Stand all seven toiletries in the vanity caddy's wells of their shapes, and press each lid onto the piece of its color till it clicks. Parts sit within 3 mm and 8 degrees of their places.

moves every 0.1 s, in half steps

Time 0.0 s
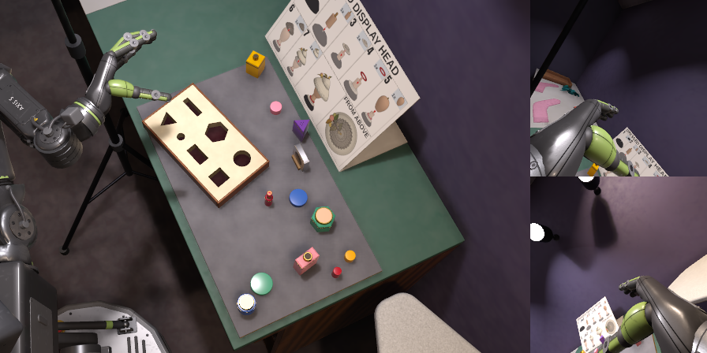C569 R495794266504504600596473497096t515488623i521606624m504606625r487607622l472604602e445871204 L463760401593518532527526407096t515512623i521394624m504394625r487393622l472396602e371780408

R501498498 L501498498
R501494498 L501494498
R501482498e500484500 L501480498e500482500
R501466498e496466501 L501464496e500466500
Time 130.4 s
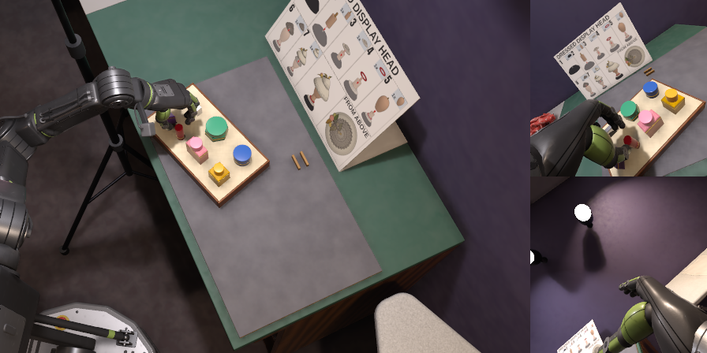C569 R478770238530504595592473472096t515488623i521606624m504606625r487607622l472604602e414847191 L467839413505600495412501452029t515476624i524435625m506429625r490460566l479461559e378829392

L501500498505502504500t500496500i500505500m500505500
L499500498505500504500t500496500i500505500m500505500
L499500496506500502500t500495500i500505500m500505500
L499500496504500501500t500495500i500505500m500505500
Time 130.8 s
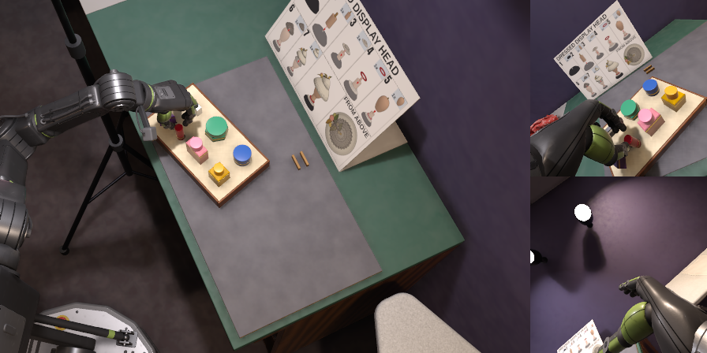C569 R478770238530504595592473472096t515488623i521606624m504606625r487607622l472604602e414847191 L467839413502600498412501452020t515472624i524440625m506435625r490460566l479461559e378828392

L501502498t500495500i500505500m500505500
L501502498502500501500t500495500i500505500m500505500
L499502498t500495500i500506500m500505500
L499502498t500495500i500504500m500505500
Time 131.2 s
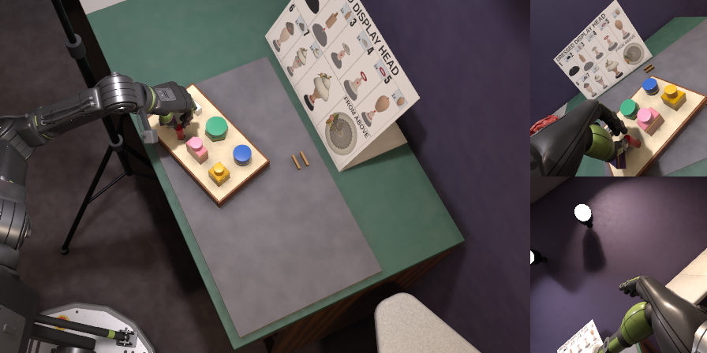C569 R478770238530504595592473472096t515488623i521606624m504606625r487607622l472604602e414847191 L467840413502600500412502452006t515465624i524447626m506442625r490460566l479461559e378829392

L499502498502500501500t500495500m500505500
L499502498t500495500m500505500
Lt500495500m500505500
Lt500498499i500501499m500501499
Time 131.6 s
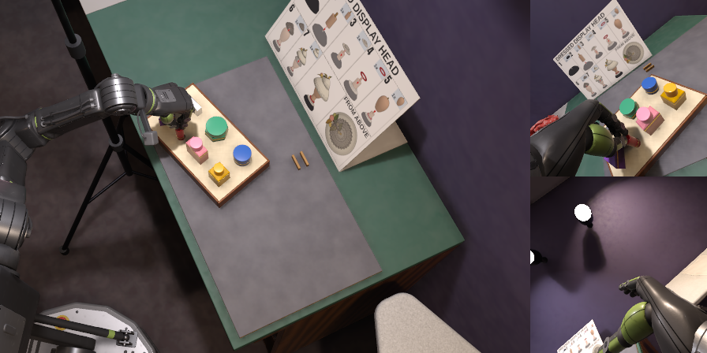C569 R478770238530504595592473472096t515488623i521606624m504606625r487607622l472604602e414847191 L467841413502600501412502452000t515460625i524449626m506448626r490460566l479461559e378829392

Lt500493497i499504498m500504498r500500499l500500499
Lt501487495i498507497m499506497r500500497l500500497
Ll501500497
L499500498t500497500i499502500m500501500r500500497
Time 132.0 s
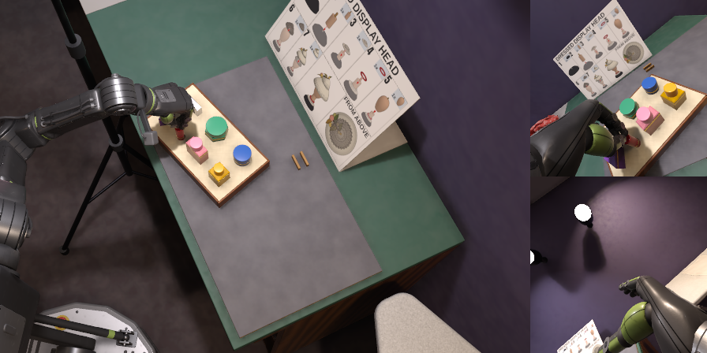C569 R478770238530504595592473472096t515488623i521606624m504606625r487607622l472604602e414847191 L467841413502600501412502452000t515457623i524450625m506450624r490460563l479461557e378829392

L499504498r500500497l501499498
L499506498
L498506499i500502499r500499498l500499499
hold
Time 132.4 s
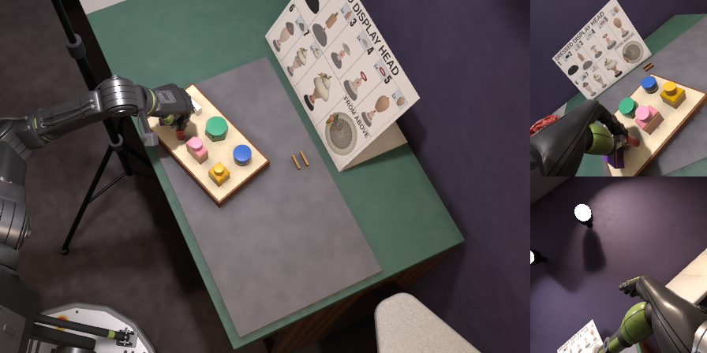C569 R478770238530504595592473472096t515488623i521606624m504606625r487607622l472604602e414847191 L467842413502600501412502452000t515459624i523450626m506449625r490460561l479460555e377829391

Lt501493497i499503498m499503498r500499501l500500501
Lt501488495i499504498m499505497r500499500l500500499
Lt502487495m499505497r500499499
L499502498t501491497i500502499m500503499r500500497l500500498
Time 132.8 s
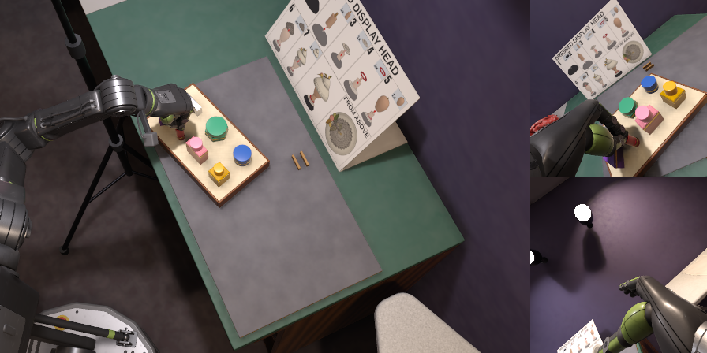C569 R478770238530504595592473472096t515488623i521606624m504606625r487607622l472604602e414847191 L467842413502600501412502452000t514458624i523452625m506450624r490458561l479460555e377829391

Lt501497499i500499500m500501500r499500497l500499498
L499506498i500498500l500499499
L500514500r500500501l500500501
L498522499499500502500t501489496i500502499m500505498
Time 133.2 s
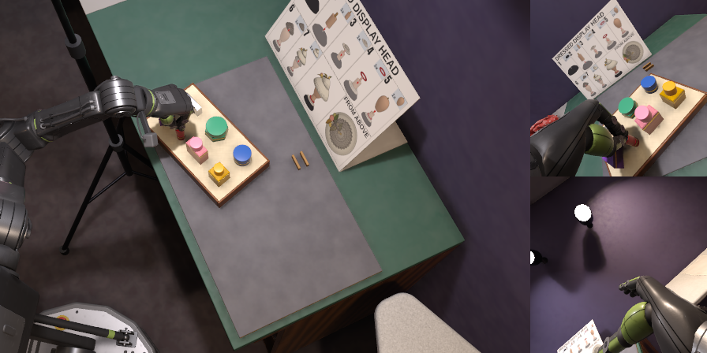C569 R478770238530504595592473472096t515488623i521606624m504606625r487607622l472604602e414847191 L467843413502600501412502452000t514459624i523452625m506450625r490458558l478459553e377829391

L498526499t502484493i499505497m500507496r500499500l501500500
L498532499r500499498l500499498
L499536502t502485494
L499536502i497505498r500499498l500499498
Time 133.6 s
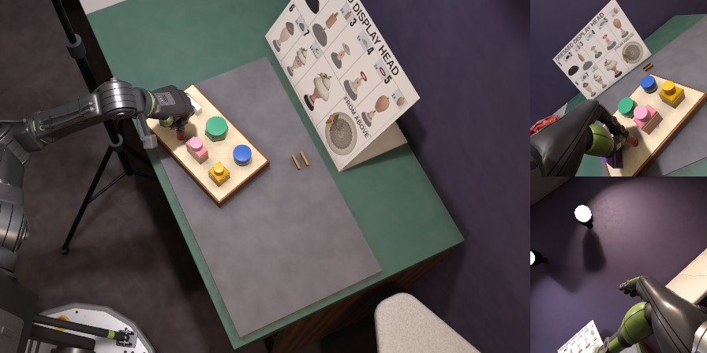C569 R477770237530504595592473472096t515488623i521606624m504606625r487607622l472604602e414847191 L467843412503600502412503452000t514456623i524453625m507450624r490458558l478459552e377830391

Lr500499498
hold
Li498506497
L497536503
L497534503
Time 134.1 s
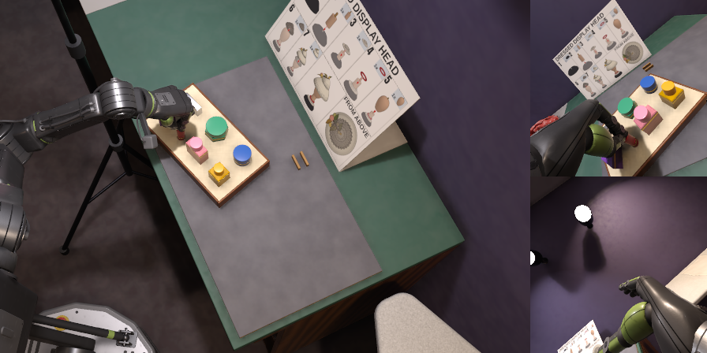C569 R477770237530504595592473472096t515488623i521606624m504606625r487607622l472604602e414847191 L467843412503600501412503453000t514456623i523452625m507450624r490457556l478458551e377830391

L498528501
L499518502
L499510502t503485495i499506497
L499496502
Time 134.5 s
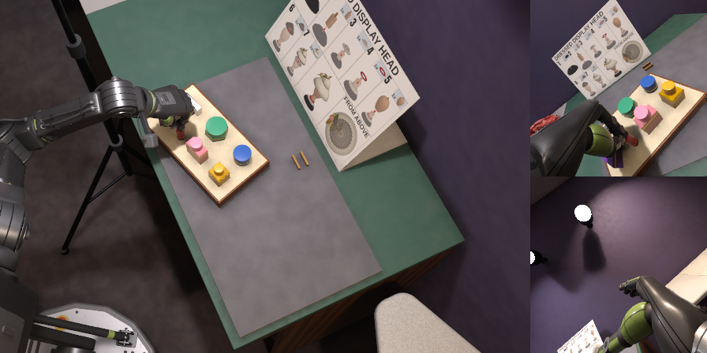C569 R477770238530504595592473472096t515488623i521606624m504606625r487607622l472604602e414847191 L467843412502600501412502452000t514457623i523453625m507450624r490457556l478458551e377830391

L502480499
L512464487t503486495i498504498m499506497
L531456465t502489496i499503499m499505498
L543462450r500501501l500500501e541470530
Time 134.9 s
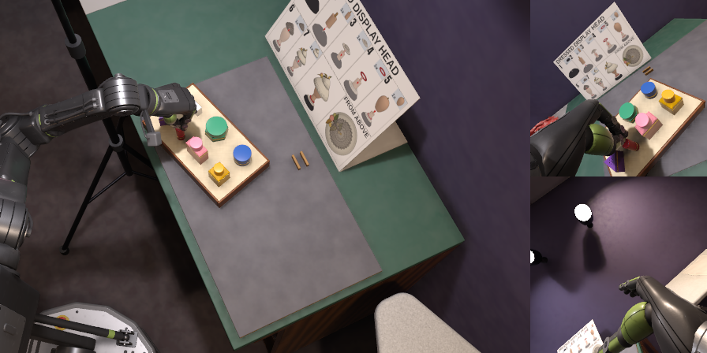C569 R478770238530504595592473472096t515488623i521606624m504606625r487607622l472604602e414847191 L470837410501600500412501452000t514457624i523453625m506450625r490457556l478458551e382827395

L545480450t503487495i499504498m499506497
L534498462t502489496i498504498
L516510482t502491497i498503499m500505498r499500500l501500500
L504514493t501498499i500499500m500501499r499499498l500500499
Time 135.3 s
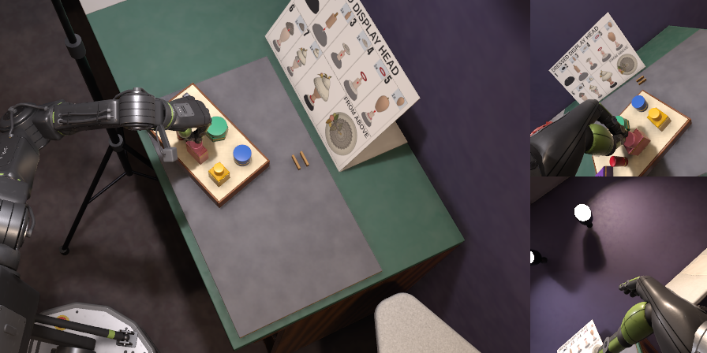C569 R478770238530504595592473472096t515488623i521606624m504606625r487607622l472604602e414847191 L477836402501600501412501452000t514457624i523452625m506450625r490458557l478458552e387823398

L499512498t501499499i501498500m499500500r500500501l501501501
L496510499t501499499m499500500r500501503l501501503
L499508498t501498499l501501503
L499506498m500501499r500501502
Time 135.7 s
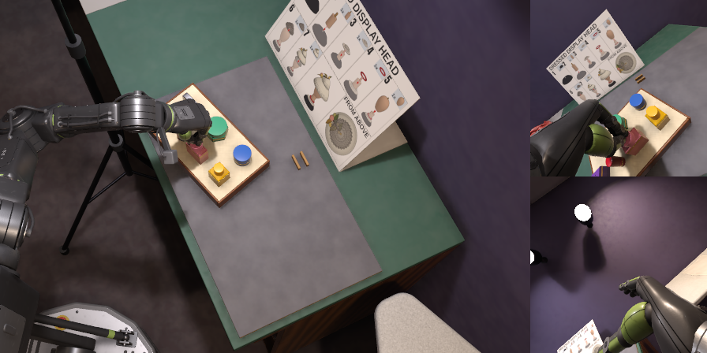C569 R478770238530504595592473472096t515488623i521606624m504606625r487607622l472604602e414847191 L477838402501600501412501452000t514458623i523452625m505449625r490458559l479459554e387824397

Lt501496499i500499500m500502499r500500501
Lt502489497i499502499m500505498
Lt503484494i498505497m500507496r500499499l500500499
Lr500499497l500499498
L500506500i498505497m500507496
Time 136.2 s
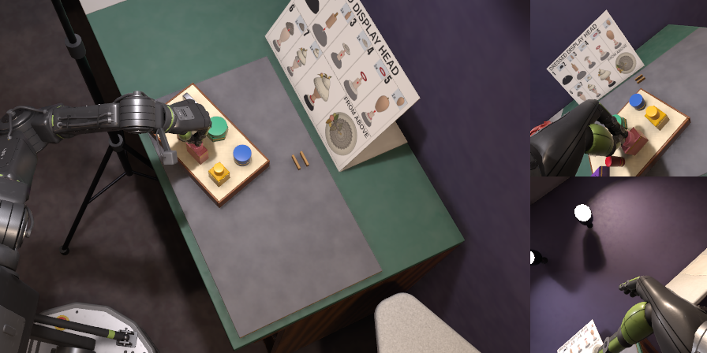C569 R478770238530504595592473472096t515488623i521606624m504606625r487607622l472604602e414847191 L477838402501600501412501452000t513456623i523453624m506450625r490458559l478459553e386824397

L500514500r500499497l500499498
L499522498
L498530499l500500499
L500534500
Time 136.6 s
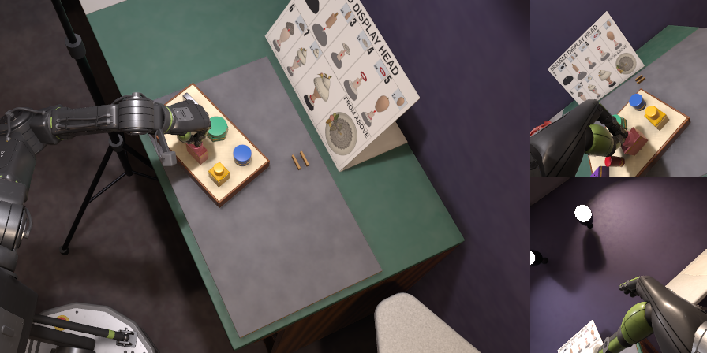C569 R477770237530504595592473472096t515488623i521606624m504606625r487607622l472604602e414847191 L477839401502600501412503452000t513456623i522453624m506450624r490457556l478458551e386825397

L499538502
L501538502
L501538502
hold
hold
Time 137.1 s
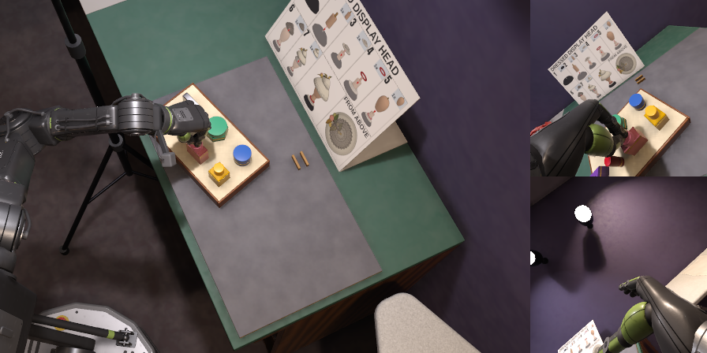C569 R477770237530504595592473472096t515488623i521606624m504606625r487607622l472604602e414847191 L477839401503600502412503452000t513456623i522453624m506450624r490457556l478458551e386825397

L501530502
L501522502
L501512502
L500502500
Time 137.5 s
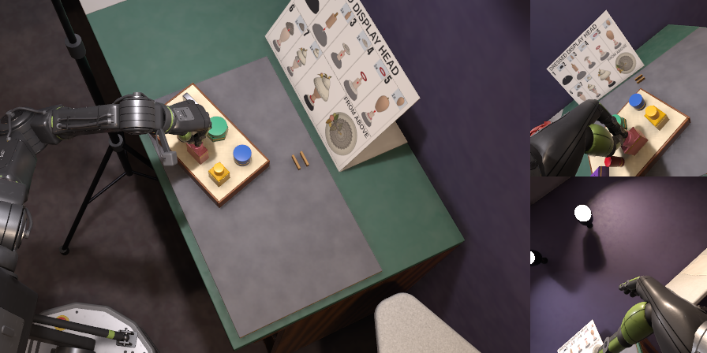C569 R477770238530504595592473472096t515488623i521606624m504606625r487607622l472604602e414847191 L477839401501600501412502452000t513456623i522453624m506450624r490457556l478458551e387825397

L506488493
L515474483
L536474460
L552486440e553460527
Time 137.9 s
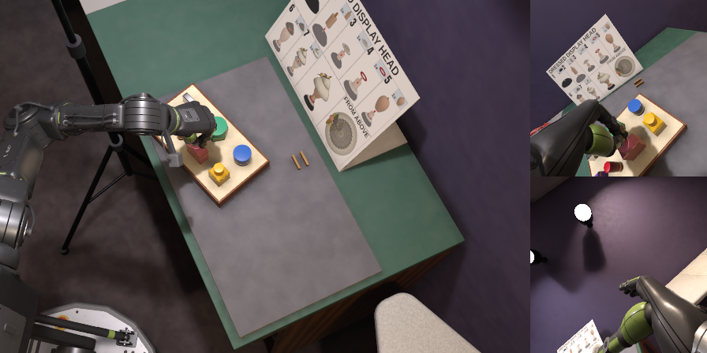C569 R478770238530504595592473472096t515488623i521606624m504606625r487607622l472604602e414847191 L480836399501600500412501452000t513457623i522453624m506450625r490457556l478458551e392822400

L552500440
L540512453
L522518475
L505518491
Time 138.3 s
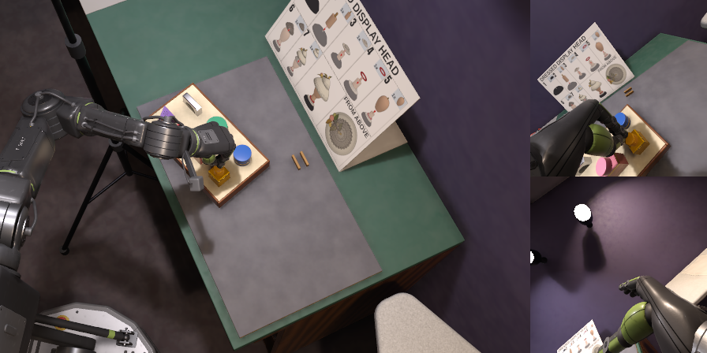C569 R478770238530504595592473472096t515488623i521606624m504606625r487607622l472604602e414847191 L490837388500600501412501452000t513457623i522453624m506450625r490457556l478458551e400815403

L497514497t503492498i500501499m500504498r500499498l500499498
L497510497t502498500i501498501m500501500r500500499l500500499
L499506498t501498499r500501501l501501501
L499506498t501498499i501498500m499500500r500501504l501501503
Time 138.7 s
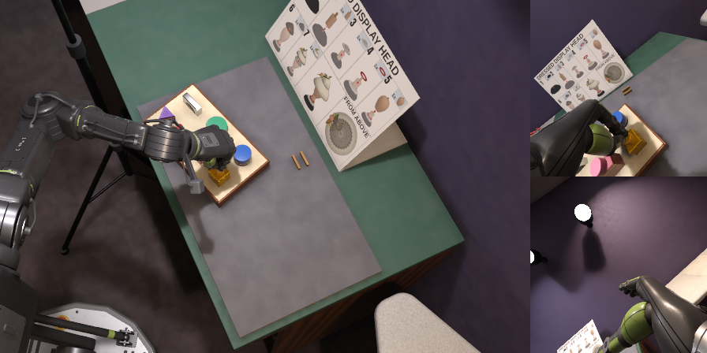C569 R478770238530504595592473472096t515488623i521606624m504606625r487607622l472604602e414847191 L490841388501600501412501452000t514457624i523451625m506449625r490457555l478458550e400817402

Lt501495498i500501499m499502499r500501504l501501504
Lt502489496i499504498m499505497
L498504499t503485494i498505497m500507496r499500500l501500500
Lm500507496r500499498l500499498
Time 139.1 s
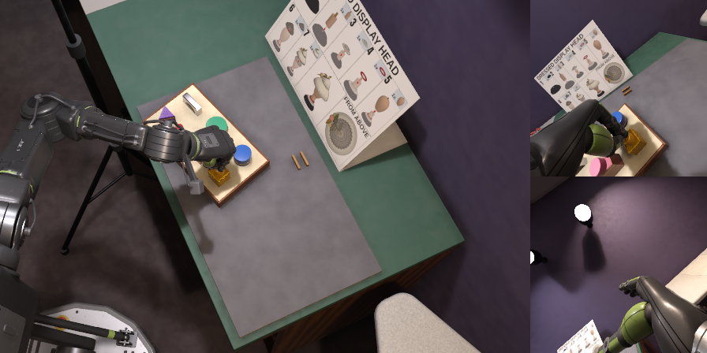C569 R478770238530504595592473472096t515488623i521606624m504606625r487607622l472604602e414847191 L490841388501600501412501452000t513457623i523453624m505449625r490458559l478459554e399817402

L498504499t504485495m500507497
L498512499i499504498r500499498l500499498
L498520499
L498528499t504486495
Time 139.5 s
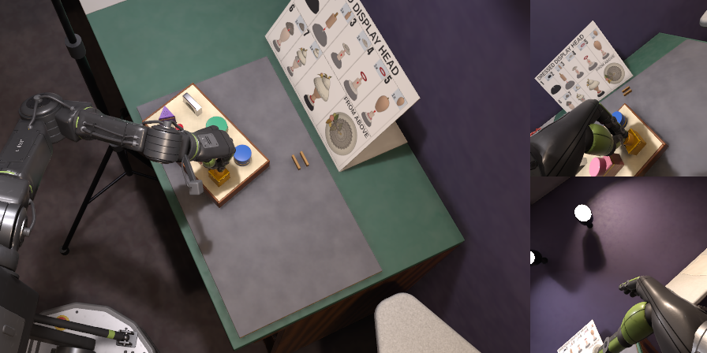C569 R477770238530504595592473472096t515488623i521606624m504606625r487607622l472604602e414847191 L490841388502600501412502452000t513456623i523454624m505450625r490457557l478458551e399817402

L498534499t503491497i499501499m500505498
L499538502r500501501l500501501
L499540502
Lt503489496i499503498m500506497
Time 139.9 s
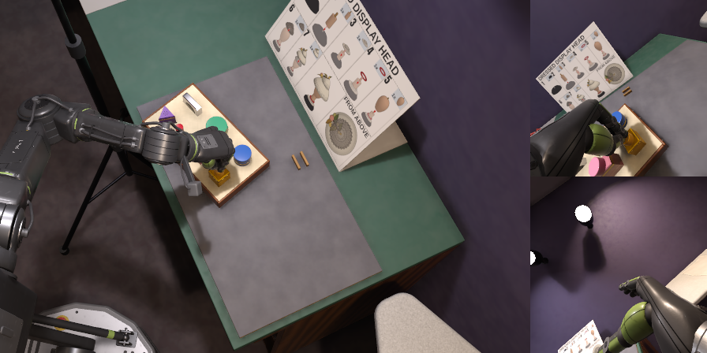C569 R477770237530504595592473472096t515488623i521606624m504606625r487607622l472604602e414847191 L490841387503600501412503452000t513456623i523453624m505450625r490457557l478459552e399818402

Lt503488495l501500500
Lt504486495i499505498m500507497
Lt504485494m500507496r500499499
L499540502l500499499
L499542502t503487495i498503498m500507497
L499544502t504486495i498504498
hold
Lr500500499
hold
L499546502
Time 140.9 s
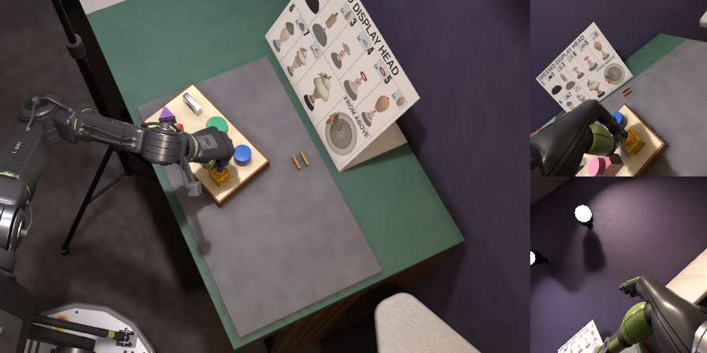C569 R477770237530504595592473472096t515488623i521606624m504606625r487607622l472604602e414847191 L490841387503600501412503452000t513456623i523454624m505450625r490457556l478458551e399818402

L499544502m500507496
L499536502
L499526502
L501516502
L501502502
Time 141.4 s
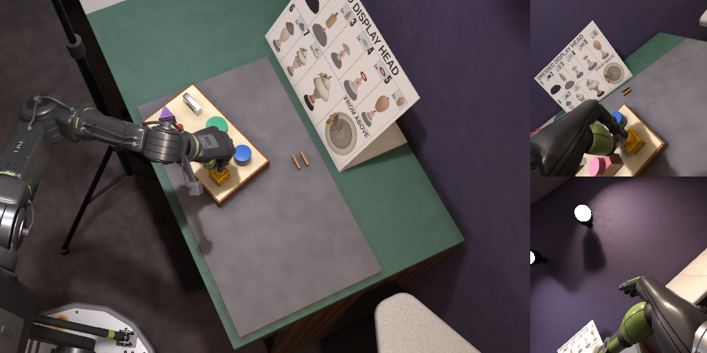C569 R477770238530504595592473472096t515488623i521606624m504606625r487607622l472604602e414847191 L490841387502600501412502452000t513456623i523454624m506449625r490457556l478458551e400818402

L506490508
L517478515t503488495i499503498m500507497e512478510
L536482533
L552498550t503489496m499506497r500500501
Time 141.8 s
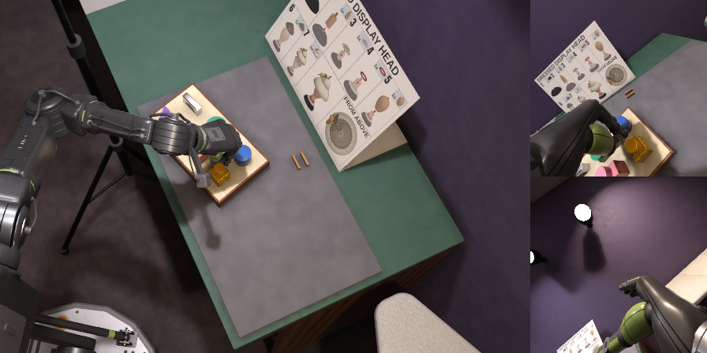C569 R478770238530504595592473472096t515488623i521606624m504606625r487607622l472604602e414847191 L493839390501600500412501452000t513456623i523454624m507449625r490457556l478458551e403814403

L551518548t503487495m499507496l500501501
L538528536
L518526518t504486495i499504498
L503520503t503494498i500500499m499504498r499499498l500499498
